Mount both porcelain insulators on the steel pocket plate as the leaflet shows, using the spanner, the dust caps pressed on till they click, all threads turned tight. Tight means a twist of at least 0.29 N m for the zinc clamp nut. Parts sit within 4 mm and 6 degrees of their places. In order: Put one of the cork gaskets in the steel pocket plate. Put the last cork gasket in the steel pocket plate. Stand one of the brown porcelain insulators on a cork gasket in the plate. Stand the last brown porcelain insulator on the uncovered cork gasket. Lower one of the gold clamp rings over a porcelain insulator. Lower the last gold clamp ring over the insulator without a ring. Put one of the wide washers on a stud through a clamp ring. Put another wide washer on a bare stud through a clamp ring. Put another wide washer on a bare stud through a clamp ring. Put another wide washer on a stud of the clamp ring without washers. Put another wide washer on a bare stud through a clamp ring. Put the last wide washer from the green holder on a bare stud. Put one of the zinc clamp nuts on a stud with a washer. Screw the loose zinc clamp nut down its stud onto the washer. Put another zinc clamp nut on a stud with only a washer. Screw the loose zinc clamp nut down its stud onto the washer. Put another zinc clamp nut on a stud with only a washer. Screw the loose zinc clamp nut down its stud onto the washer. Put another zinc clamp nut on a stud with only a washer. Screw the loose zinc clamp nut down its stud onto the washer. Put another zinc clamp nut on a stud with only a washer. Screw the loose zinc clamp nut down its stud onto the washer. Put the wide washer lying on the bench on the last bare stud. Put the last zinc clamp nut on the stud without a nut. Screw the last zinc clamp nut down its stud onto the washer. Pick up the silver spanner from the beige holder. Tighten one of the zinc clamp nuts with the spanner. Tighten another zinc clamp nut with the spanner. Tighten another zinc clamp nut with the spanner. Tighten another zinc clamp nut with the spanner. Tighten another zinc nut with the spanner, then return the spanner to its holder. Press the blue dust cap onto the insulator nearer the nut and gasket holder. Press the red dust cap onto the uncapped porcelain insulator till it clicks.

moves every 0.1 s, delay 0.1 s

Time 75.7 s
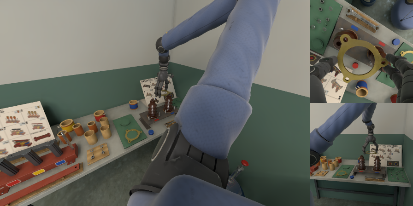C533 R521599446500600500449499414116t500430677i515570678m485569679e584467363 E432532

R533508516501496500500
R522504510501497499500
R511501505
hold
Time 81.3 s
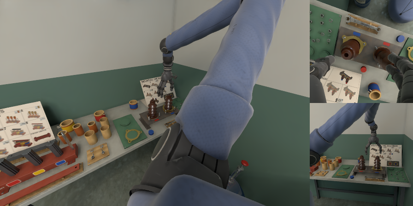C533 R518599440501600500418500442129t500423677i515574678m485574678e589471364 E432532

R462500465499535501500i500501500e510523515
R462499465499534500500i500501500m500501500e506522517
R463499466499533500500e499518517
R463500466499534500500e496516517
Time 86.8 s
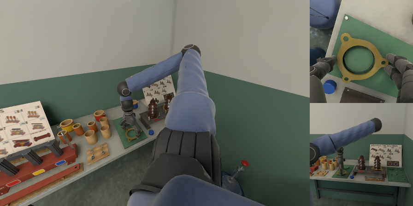C533 R458649386500600500422500562118t500430677i515570679m485570678e552518410 E432532

R507459508500504500500e517469484
R509460509500504499500e520477485
R510458511500505499500e520476483
R510454511500505500500e521473480
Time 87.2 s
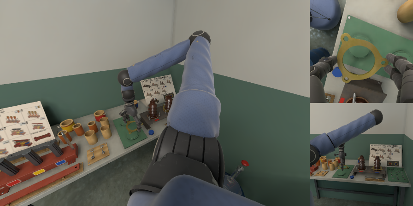C533 R461630391499600500426500568118t500430677i515570679m485570678e560504402 E432532

R511450512500505500500e522471478
R511450512500506499500
R513453515500506499500
R517457520500506499500
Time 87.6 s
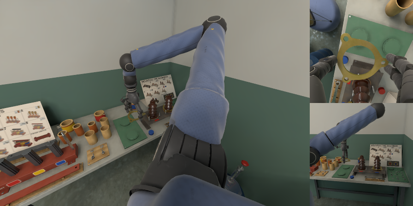C533 R467610398500600500433500574118t500430677i515570679m485570678e570492392 E432532

R523467526500506500500
R528480532500506500500e521491482
R532489537500506499500e518493484
R532495538500505499500e515496488
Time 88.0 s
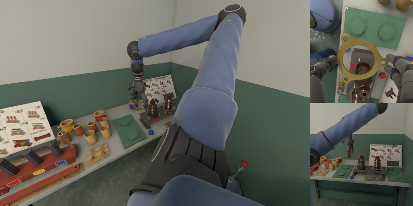C533 R479602413499600499440501580118t500430677i515570679m485570678e580487384 E432532

R532497539501505499500e513498491
R532498538501505499500e511498492
R528498531501505500500e508499494
R520498522
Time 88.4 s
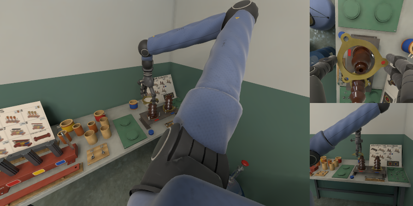C533 R491602428499600498446501584118t500430677i515570679m485570678e586486379 E432532

R511498512502502499500
hold
hold
R500498498
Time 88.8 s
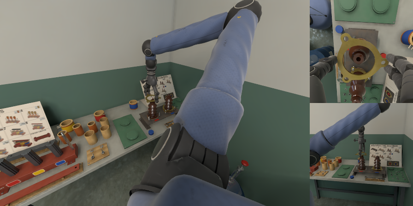C533 R494602431500600500447500585118t500430677i515570679m485570678e586486379 E432532

hold
hold
R501503499
R502510499499500500500
R503519500
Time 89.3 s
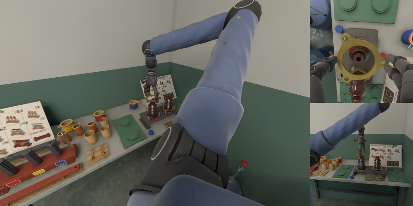C533 R494604431500600500447500585118t500430677i515570679m485570678e586487380 E432532

R504525501499501501500
R503527500
R501526498
R500525498
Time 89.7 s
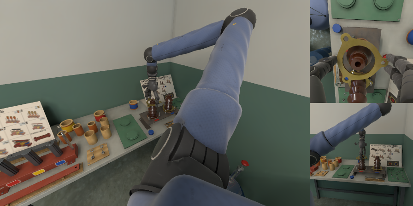C533 R495617432499600498448501585118t500430677i515570679m485570678e586493383 E432532

R500525498
R500525498
R501524498
R500518498
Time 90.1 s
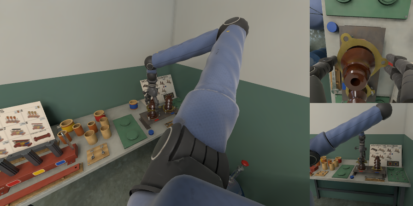C533 R495628431499600498448501585118t500430677i515570679m485570678e586499388 E432532

R500511499
hold
R501499498
hold
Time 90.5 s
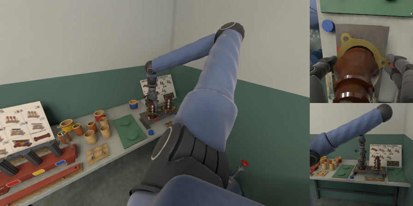C533 R495633431499600498448501585118t500430677i515570679m485570678e585501389 E432532

hold
R500500499
R500502499
R500504498
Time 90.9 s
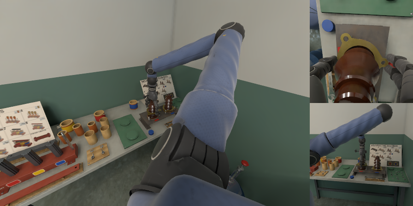C533 R495634431499600498448501585118t500430677i515570679m485570678e585501389 E432532

R499504498499499501500
R499503498
R500502499
R500500499
